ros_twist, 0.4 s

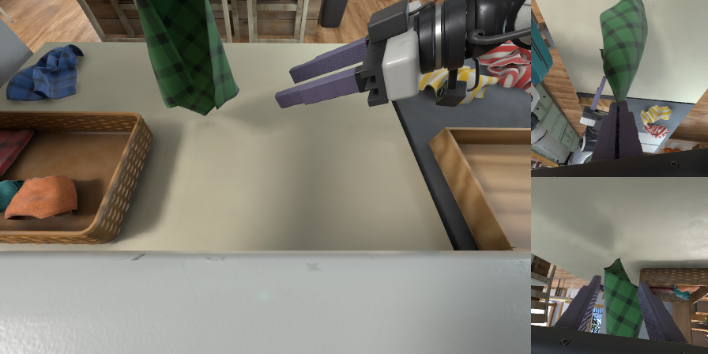R 433 -43 924, 31 77 -55, -92 38 1, 56. L 480 123 1118, -11 -62 -78, 97 9 -21, 2. Base. Head 0 60. Camera 137 0 1145, 50 0 -87, 0 -100 0

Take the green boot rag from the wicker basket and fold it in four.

right_twist: {linear: {x: -0.020, y: 0.014, z: 0.001}, angular: {x: -0.09, y: 0.02, z: -0.40}}
right_gripper: {position: 0.056}
left_twist: {linear: {x: 0.028, y: -0.004, z: 0.001}, angular: {x: 0.00, y: -0.02, z: 0.19}}
left_gripper: {position: 0.000}
cmd_vel: {linear: {x: 0.000, y: 0.000}, angular: {z: 0.000}}
head: {pan: 0.00, tilt: 0.00}
